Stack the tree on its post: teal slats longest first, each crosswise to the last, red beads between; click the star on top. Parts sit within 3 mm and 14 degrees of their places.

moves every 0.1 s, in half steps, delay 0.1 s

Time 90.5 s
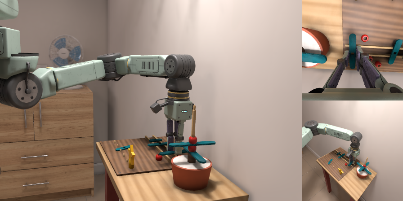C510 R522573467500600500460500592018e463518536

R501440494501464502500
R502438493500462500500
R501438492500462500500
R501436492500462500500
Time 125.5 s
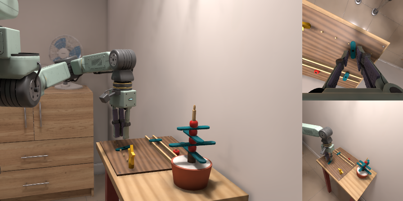C510 R478574495501600499432502573023e415526560

hold
hold
hold
R502510499501500502500
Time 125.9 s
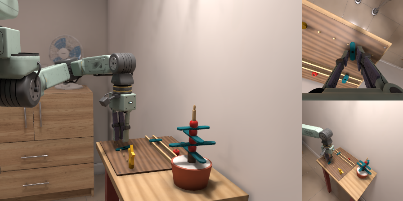C510 R478575495501600499432501573023e415526560

R502520499
R500526500
R500528500
R500524500
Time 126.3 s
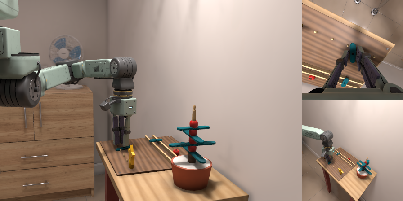C510 R478580495500600500432501573023e416527560

R500516500
R500508500
hold
R500500500501500502500
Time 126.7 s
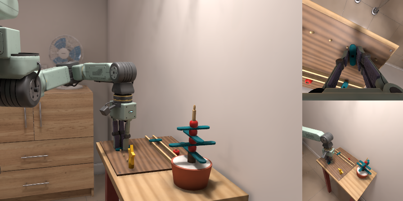C510 R478583495500600500432501573023e416529560

R500498500501500502490
R500500500
hold
hold
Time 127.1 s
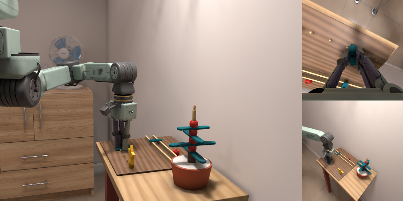C510 R478583495500600500432500573018e417529560

hold
hold
R500500500500500500492
hold
hold
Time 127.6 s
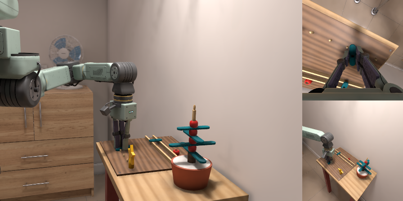C510 R478583495500600500432500573018e417529560

hold
hold
R500482500500498500500
R503462498500494500500
R515450484500486500500
